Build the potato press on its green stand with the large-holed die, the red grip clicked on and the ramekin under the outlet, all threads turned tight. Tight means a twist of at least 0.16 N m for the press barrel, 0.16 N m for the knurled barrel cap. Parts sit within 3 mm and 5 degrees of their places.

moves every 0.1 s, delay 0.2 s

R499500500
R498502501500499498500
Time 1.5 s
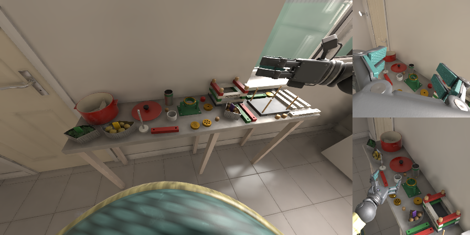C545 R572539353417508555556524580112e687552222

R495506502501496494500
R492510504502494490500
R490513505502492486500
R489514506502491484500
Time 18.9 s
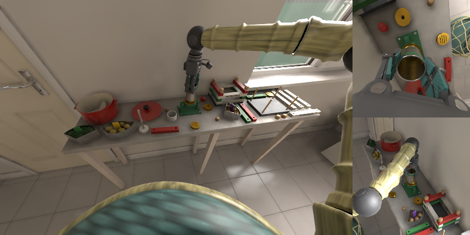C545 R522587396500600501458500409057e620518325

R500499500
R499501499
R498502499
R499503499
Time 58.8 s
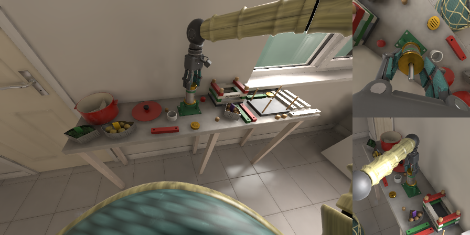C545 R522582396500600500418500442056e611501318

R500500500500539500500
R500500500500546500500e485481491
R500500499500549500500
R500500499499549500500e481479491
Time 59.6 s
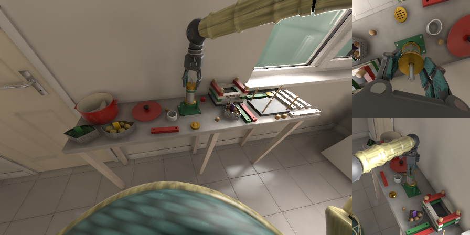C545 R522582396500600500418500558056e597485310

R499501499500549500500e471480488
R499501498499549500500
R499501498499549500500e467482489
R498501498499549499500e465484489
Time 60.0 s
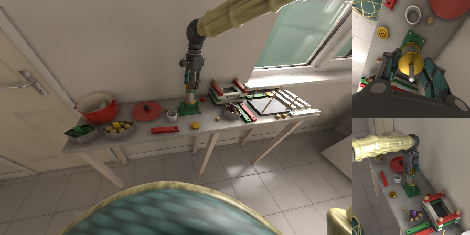C545 R522582397500600500480500598056e585476305

R498501498499549499500
R498501498499547500500e462487490
R497501497499542500500e458488490
R497502497499533500513e449489488
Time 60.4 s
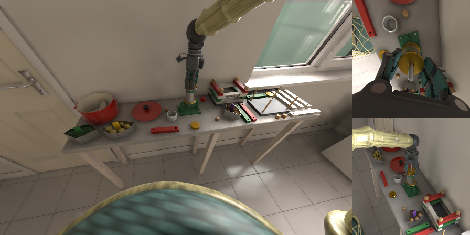C545 R522582397500600501552499585056e569469299

R497502497499519500500
R497501498
R501500501499501500500
hold
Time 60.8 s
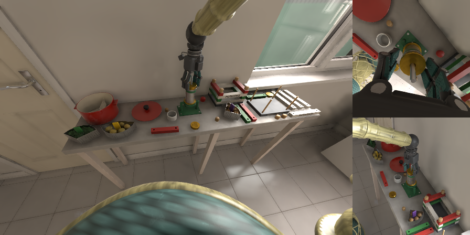C544 R522582396500600501582499558069e556466296

hold
hold
hold
hold
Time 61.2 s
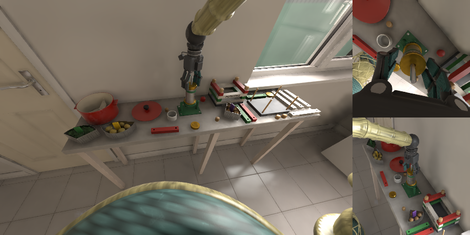C545 R522582396500600500582500557069e556466296

hold
R500499499500485500500
R501500500500469500500
R502500500501458500500
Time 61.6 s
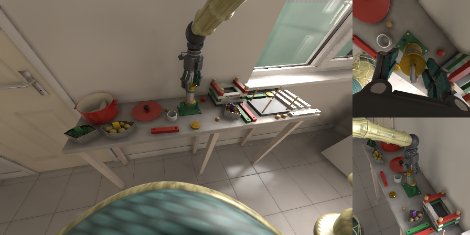C545 R522582396500600500580500560069e558466297

R500500500501452500500e538510510
R499499500500449500500
R501500501500449500500e540515513
R501500501500450500500
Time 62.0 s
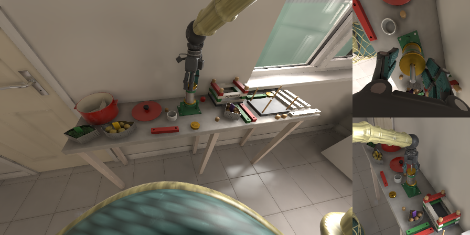C545 R522582396501600500526500597069e573470301

R500500499500450500500e536518512
R500500500500449501500
R501500500500449500500e533521512
R501500500500449500500
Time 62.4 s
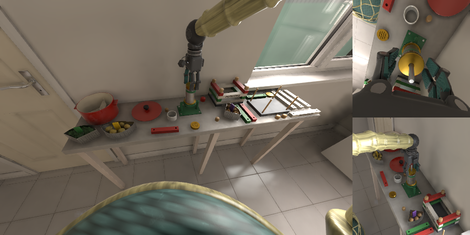C545 R522582396501600500450500587069e589478307

R500500500500449500500e527522512
R500500500500450500500
R500500500500450500500e523523511
R500500500500449500500
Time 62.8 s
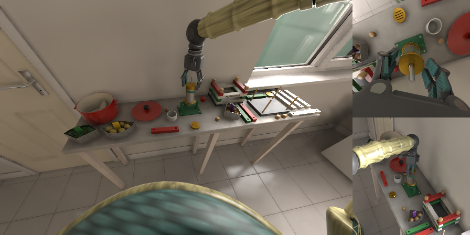C545 R522582396501600500403500526069e600488312

R500500500500449500500e520524511
R500500500500449500500
R500501500500449500500e517523510
R500500500500449500500
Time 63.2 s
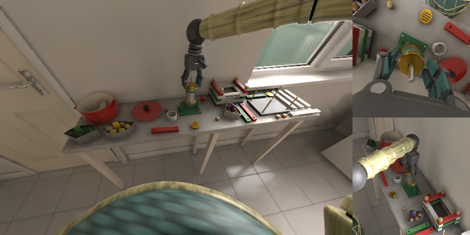C545 R522582396500600500413500451069e609497316

R500500500500449500500e513522509
R500500500500449500500
R500501500500449500500e511521508
R500500500500449500500
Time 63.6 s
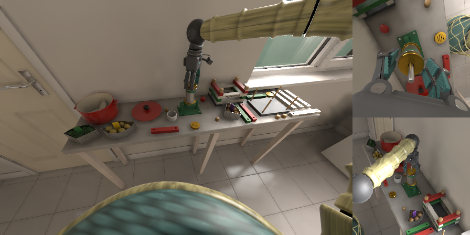C545 R522582396500600500473500404069e615507320

R500500500500449500500e509520508
R500500500500449500500
R500501500500449500500e508519506
R500500499500449500500
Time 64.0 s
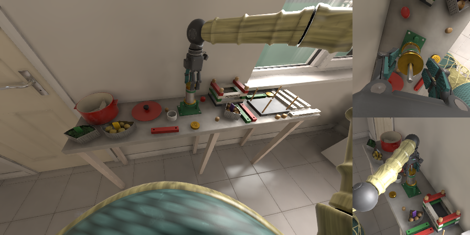C545 R522582396500600500549500413069e619516324

R500500500500450500500e506518506
R499500500500457500500
R500501500500467500479e503512504
R500500500500481500500
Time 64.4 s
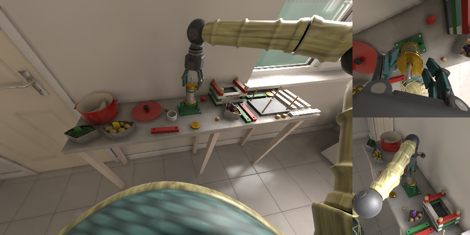C545 R522582396500600500596500471069e621523326

hold
hold
hold
R502501500500515499500
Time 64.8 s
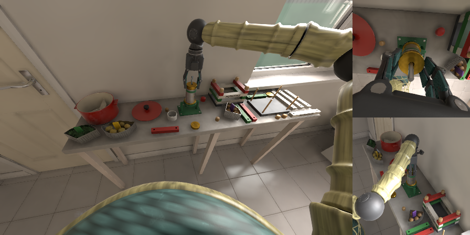C545 R522582396500600500600500495057e622525327

R502501500500531499500e498490496
R502501500500543499500
R502501500500550499500e496484494
R502500500500552499500
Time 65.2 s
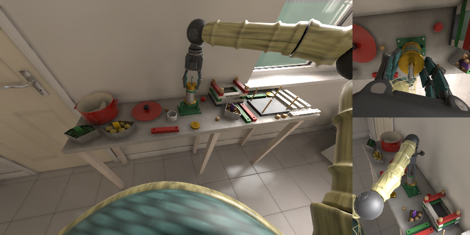C545 R522582396500600500594500466057e620521326

R502500500500552500500e494481493
R502500500499553500500
R502500500499553500500e492481493
R502500499499553499500
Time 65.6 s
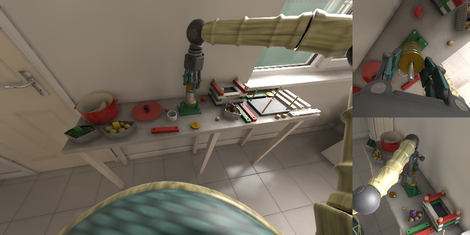C545 R521582396500600500544500410057e618513323

R502500499499553499500e490479492
R502500499499553499500
R502500499499553499500e487479492
R501500498499553499500
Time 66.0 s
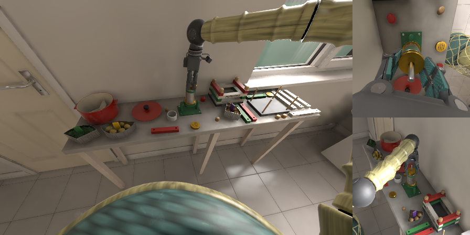C545 R522582397499600501467501406057e614504319

R501500498498553500500e484478491
R501500498498553500500
R501500498498553500500e482479490
R500500498499553500500
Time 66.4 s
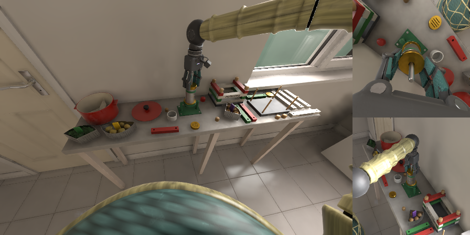C545 R522582397500600501410501457057e607494315

R500500498499552500500e479478490
R499500498499553501500
R499500498499553501500e475479489
R498500498499553501500
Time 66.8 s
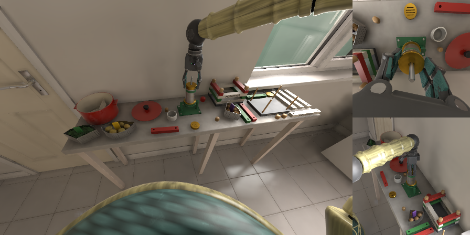C545 R522582397501600501406500533057e597485310

R498500498499552500500e470479488
R498500498499552500500
R497501498499553500500e466481488
R497501498499553500500
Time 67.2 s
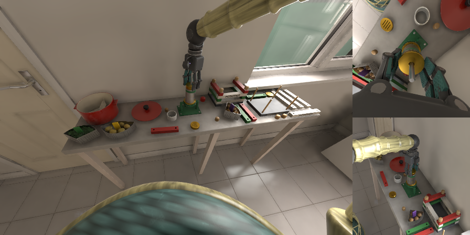C545 R522582397500600500456500590057e584476305

R497501498499553500500e461484488
R496501498499552500500
R496501498499551500500e459489489
R496501498499545500500e464493492
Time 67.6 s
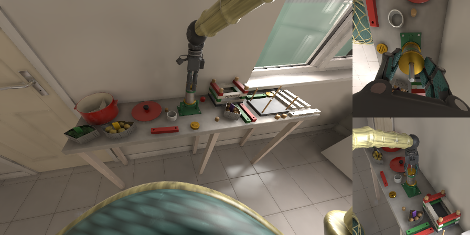C545 R523582397500600501533499594057e568469300

R496501499499535500512
R496501499499520500500
R498500499499508500500e486499498
hold
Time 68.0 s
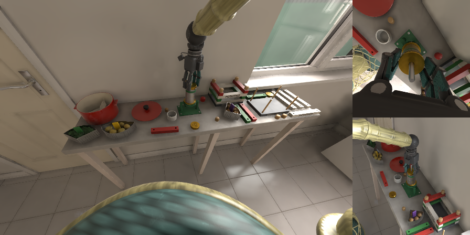C545 R522583396501600501580499560069e556466296

hold
hold
hold
R500500500500486500500
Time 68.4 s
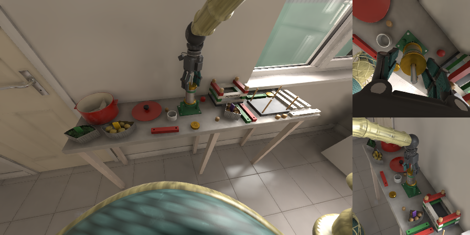C545 R522582396501600500582500558069e554466296

R500499500500469500500
R501499501500458501500e536507509
R501500501500452501500e542510511
R501500500501450500500e542512512
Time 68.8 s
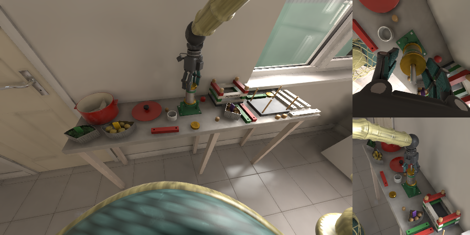C545 R522582396500600500553500585069e563468298

R500500500501450500500
R500500500500449500500e537516512
R501500500500449500500
R501500500500449500500e535520512
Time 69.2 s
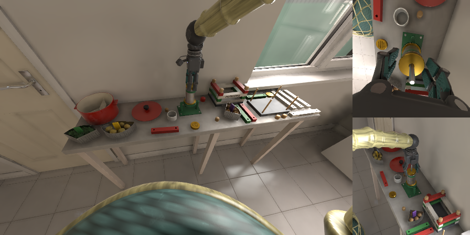C545 R522583396500600500478500597069e580474304

R500499500500449500500
R500500500500449500500e531522513
R500501500500450500500
R501501500500449500500e526523512
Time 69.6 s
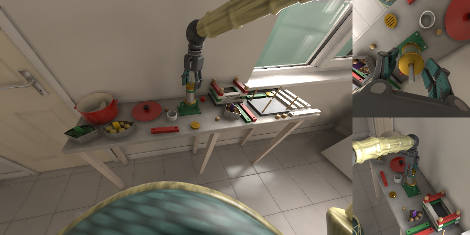C545 R522582396501600500415500553069e594483309

R500500500500449500500
R500500500500449500500e522524511
R500500500500449500500
R500500500500449500500e519523510
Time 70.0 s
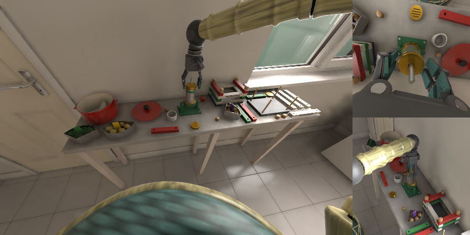C545 R522582396501600500402501478069e605493314

R500500500500449500500
R500500500500449500500e515522509
R500500500500449500500
R500501500500449500500e512522509
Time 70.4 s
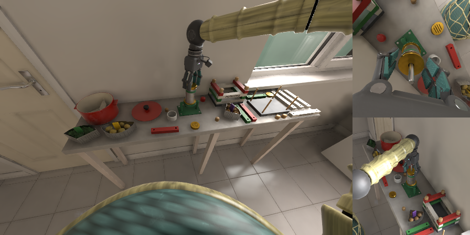C545 R522582396500600500447500415069e612502319

R500500500500449500500
R500500500500449500500e510521508
R500500500500449500500
R500501500500449500500e508520507
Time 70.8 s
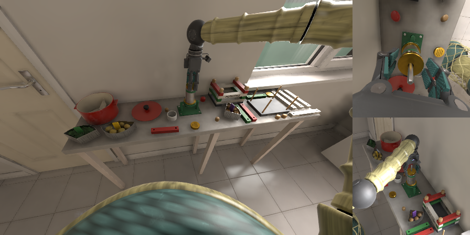C545 R522582396500600500522500402069e617511322

R500500500500449500500
R500500500500449500500e507519507
R500500500500450500500
R500501499500457500500e505515505
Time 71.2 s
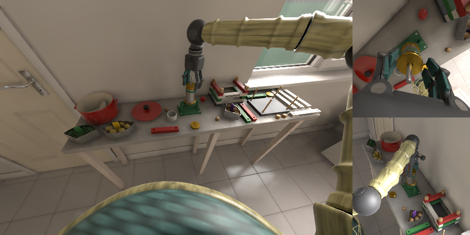C545 R522582397500600500584500446069e620520325

R499500499500467500479
R500500500500481500500
hold
R502500500500501500500
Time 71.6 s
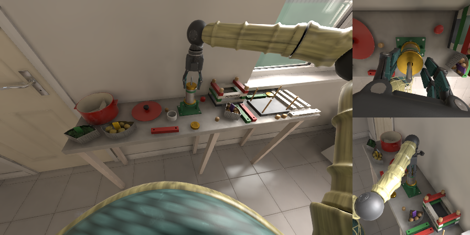C545 R522582396500600500600500494056e621524327

R502500500500506500500
R502500500500516500500e500497498
R502500500500528500500
R502500500500540500500e497488496
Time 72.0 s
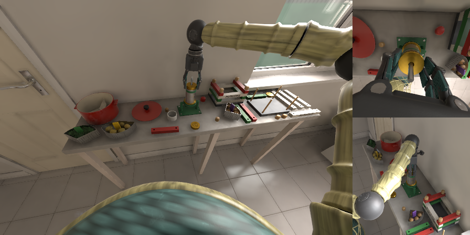C545 R522582396500600500599500484056e621523327

R502500500500549500500
R502500500500553500500e495482493
R502500500500554499500
R502500500500554500500e493481493
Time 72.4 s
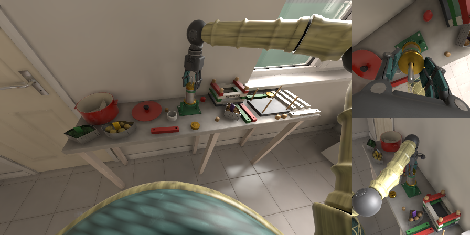C545 R522582396500600500567500426056e619517324

R502500499499554500500
R502500499499554500500e490480492
R501500499499554499500e489480492
R501500499499554499500
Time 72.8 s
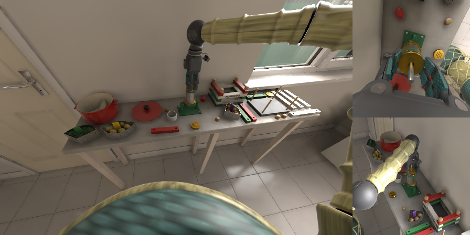C545 R522582396499600500493500400056e616508321

R501500499499554499500e486477491
R501500499499554500500
R501500499499554500500e484477491
R500500499499554500500
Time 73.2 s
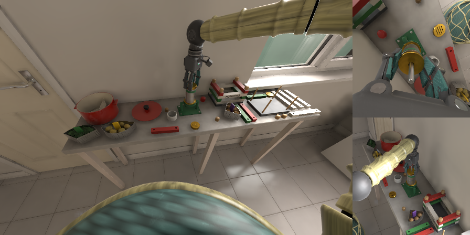C545 R522582397500600501424501435056e610499317

R500500498498554500500e480478490
R500500498498554501500
R500500498499553501500e478479489
R499500498499547500500
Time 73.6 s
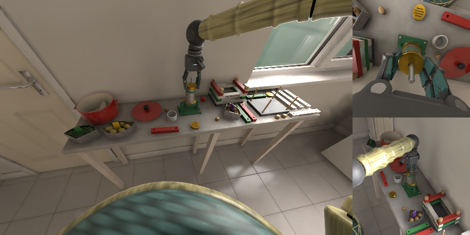C545 R522582397501600500401500510056e601488312

R499500498499540501500e482484492
R499500498500532501500
R499500498500525500500
R499500498500519500500e492494496
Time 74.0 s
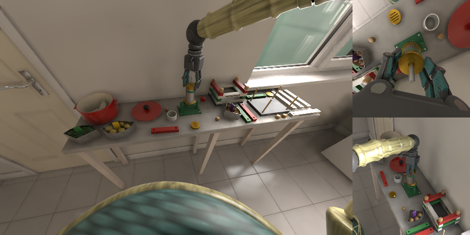C545 R522583397501600500424500564056e593481308

R499500498500513500500
R499500498500507501500
hold
hold
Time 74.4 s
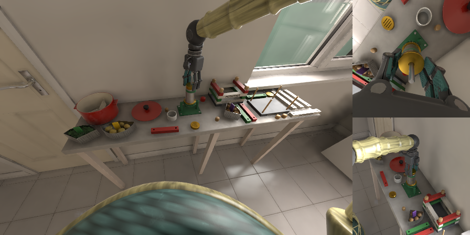C545 R522583397501600500437500577056e590479307

R500499499500500500500
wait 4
R500500500
hold
hold
R499500499500500500516
R498500498500501500500
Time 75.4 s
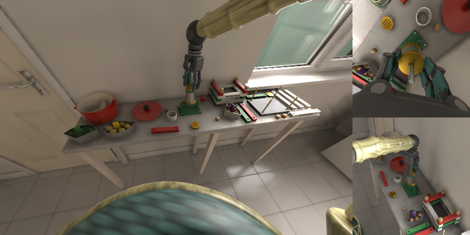C545 R522583397501600500437500577056e590480308

hold
hold
hold
hold
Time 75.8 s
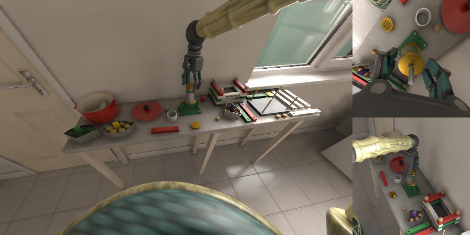C545 R522583396501600500437500578072e590479307

R500500500
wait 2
R500487500501499500500
R501475501502496499500
R508473506504492498500
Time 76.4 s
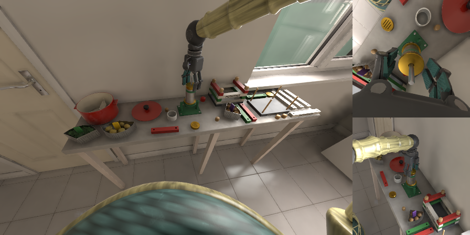C545 R522581396501600501437500578072e590478306

R516482513507488497500e511498493
R525496520508486496500e516504498
R530509524509485495487e516507502
R528519525510484495500e515509504
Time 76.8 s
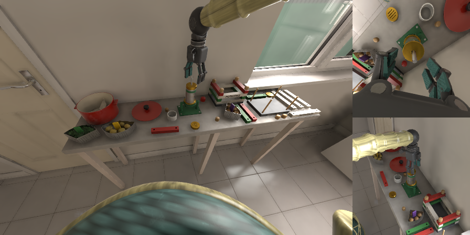C545 R529573402504599510425496566072e594477304

R526524523510484495500
R524529519509484495500
R521532517510484495500
R517536515510484495500e511511506
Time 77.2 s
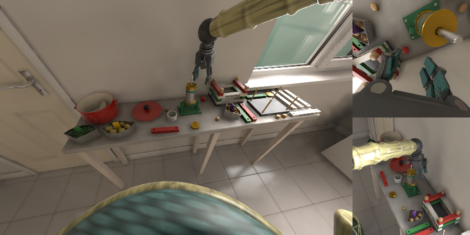C545 R540583412507597525411495545059e600482306

R513538512510484495500e510512508
R510539509509485495500
R507536507509486496500
R504532504508488497500
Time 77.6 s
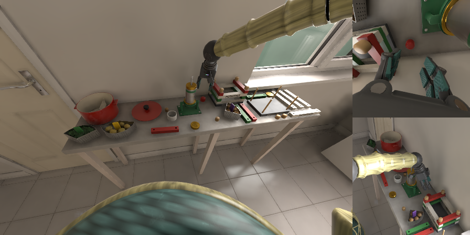C545 R547599418506592540402497521059e603486309

R502527502506490497500e495504506
R500519501504492497500
R499513500503495498500
R499506499
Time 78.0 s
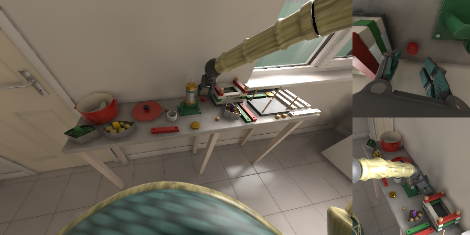C545 R548611419503588548400500505059e601488312

R500502499501499500500
hold
hold
hold
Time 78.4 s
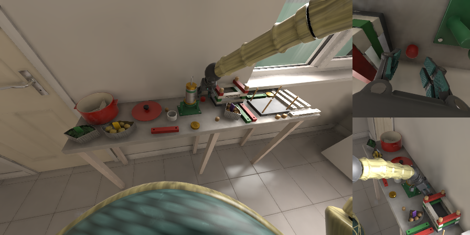C545 R548613419502587550400500503059e600488312

hold
R499499500
hold
hold
hold
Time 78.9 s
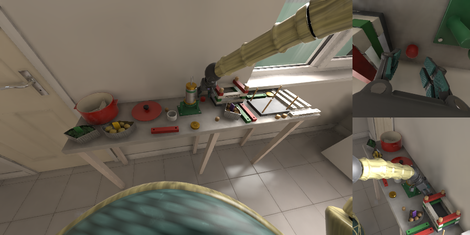C545 R548612419502587550400500503059e600488312

R501507502500500500494
R502515504
R501518505
R501516505e498509510
R501511504
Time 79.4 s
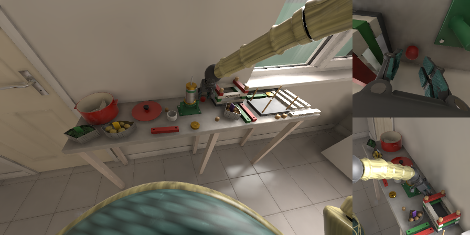C545 R548617420502587550400500503053e599490315

R500508503
hold
R499501500
hold
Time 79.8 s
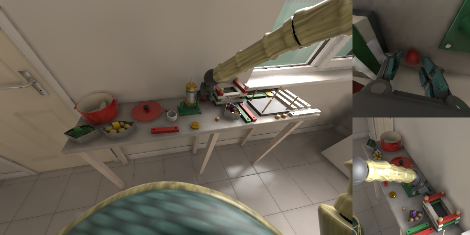C545 R548622422502587550400500503053e598492317

R500500500500500500467
R500500500
hold
hold
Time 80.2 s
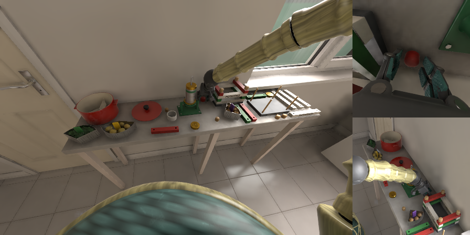C545 R548622422502587550400500503041e598492317

hold
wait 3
R499487499
R499474499500498500500
R498461498500497500500e520492483
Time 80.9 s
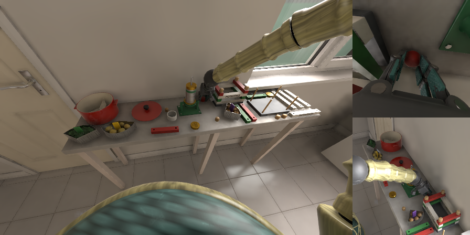C545 R548621422502587550400500503034e598491316

R498453497500496500500e523491479
R495450495499495500500e520489478
R491450493500495500500e516489478
R489451490500496500500e513489479
